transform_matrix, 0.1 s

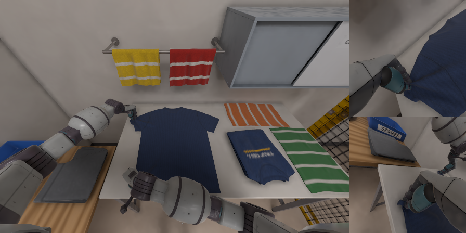R 323 211 22, 0 0 -100, 71 71 0, 0, tips 17 48 153, 30 60 154, 6 64 154. L 815 335 23, 0 0 -100, -98 22 0, 0, tips 20 -51 154, 29 -67 156, 4 -61 155. Base. Head 0 46. Camera 117 0 764, 69 0 -72, 0 -100 0
right matrix: -0.707 0.708 -0.003 0.323 0.708 0.707 0.000 0.211 0.002 -0.002 -1.000 0.022; gripper: 0.000; thumb: 0.017 0.048 0.153; index: 0.030 0.060 0.154; middle: 0.006 0.064 0.154
left matrix: -0.215 -0.977 0.001 0.815 -0.977 0.215 -0.002 0.335 0.002 -0.002 -1.000 0.023; gripper: 0.000; thumb: 0.020 -0.051 0.154; index: 0.029 -0.067 0.156; middle: 0.004 -0.061 0.155
base: 0.000 0.000 0.000
head: -0.002 0.804

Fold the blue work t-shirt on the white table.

right matrix: -0.708 0.706 -0.006 0.323 0.706 0.708 0.001 0.211 0.005 -0.004 -1.000 0.020; thumb: 0.025 0.081 0.139; index: 0.028 0.038 0.144; middle: 0.007 0.053 0.149
left matrix: -0.212 -0.977 -0.003 0.814 -0.977 0.212 0.000 0.335 0.000 0.003 -1.000 0.020; thumb: 0.025 -0.086 0.138; index: 0.029 -0.043 0.145; middle: 0.007 -0.049 0.149
